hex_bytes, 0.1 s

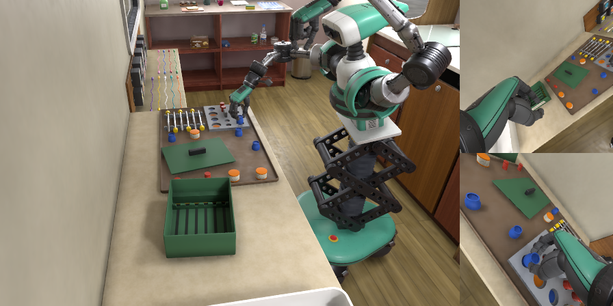R 46 726 1440, 1 100 0, -85 0 -53, 19, tips 16 30 124, 24 63 125, 7 64 125, -10 42 56, -22 41 51. L 207 296 1038, 0 100 0, 100 0 4, 5, tips 15 -32 124, 16 -60 125, 6 -44 75, -10 -40 66, -21 -39 60. Base. Camera 779, 0 54 84, 100 0 0

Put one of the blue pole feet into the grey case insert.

8007FD826800800800F3C7FD7E680780180F8007FC80F805800800800800800800800800800800800800F2C800800800800800800800800800800800800800800800800800800
